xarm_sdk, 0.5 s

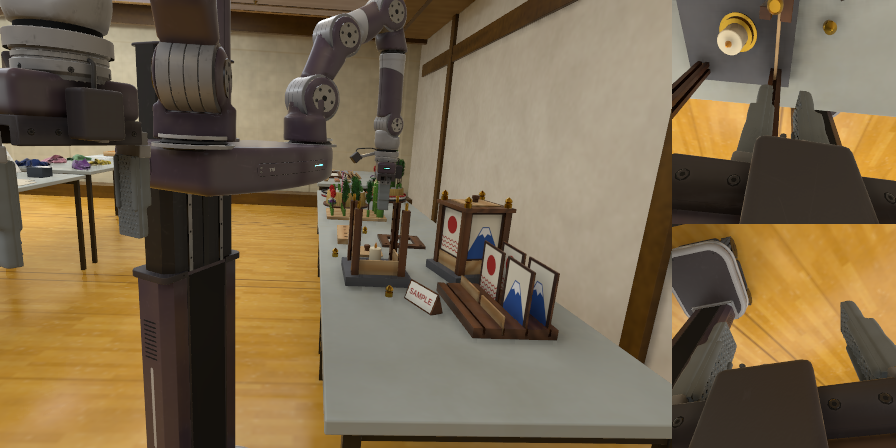R 238 -499 349, 0 0 -100, 0 -100 0, 94. L 181 407 246, 0 1 -100, 41 -91 -1, 21. Base. Camera 570 -701 443, -42 88 -22, 89 44 5
right.set_servo_cartesian([237.8, -498.9, 349.5, -179.9, 0.1, 0.0])
right.set_gripper_position(850)
left.set_servo_cartesian([181.1, 406.9, 246.2, -179.7, -0.4, 24.3])
left.set_gripper_position(189)
base.move(0.0, 0.0, 0.0)

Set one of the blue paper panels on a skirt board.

right.set_servo_cartesian([238.3, -499.3, 349.2, -180.0, 0.1, 0.0])
left.set_servo_cartesian([288.3, 398.8, 253.2, -179.6, -0.1, -0.7])
left.set_gripper_position(225)
base.move(0.0, 0.1, 0.0)
